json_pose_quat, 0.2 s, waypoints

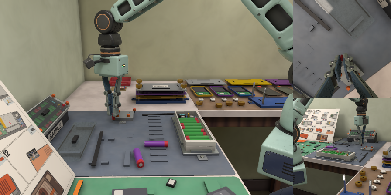R 548 229 876, 0 0 -100, 98 21 0, 8. Base. Camera -9 705 1146, 62 -72 -30, -76 -65 0
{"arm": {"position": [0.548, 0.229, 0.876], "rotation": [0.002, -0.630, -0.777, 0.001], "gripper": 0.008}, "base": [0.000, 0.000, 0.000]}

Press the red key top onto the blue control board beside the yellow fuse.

{"arm": {"position": [0.520, 0.202, 0.896], "rotation": [0.002, -0.599, -0.801, 0.001], "gripper": 0.000}}
